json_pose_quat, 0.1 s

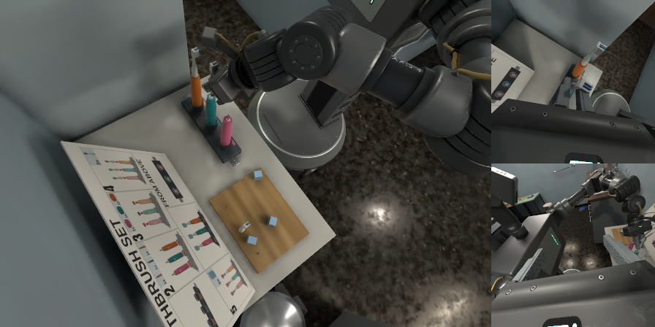R 351 -139 1288, -28 89 -35, 96 29 -5, 110. L 586 100 992, 24 -53 -81, -91 -42 1, 12. Base. Camera 754 426 1500, -27 -24 -93, -87 49 12
{"right": {"position": [0.351, -0.139, 1.288], "rotation": [0.468, -0.501, -0.652, -0.325], "gripper": 0.110}, "left": {"position": [0.586, 0.100, 0.992], "rotation": [0.167, 0.803, -0.510, 0.258], "gripper": 0.012}, "base": [0.000, 0.000, 0.000]}

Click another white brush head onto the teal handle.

{"right": {"position": [0.350, -0.138, 1.288]}, "left": {"position": [0.587, 0.099, 0.984], "rotation": [0.168, 0.803, -0.510, 0.259], "gripper": 0.000}}
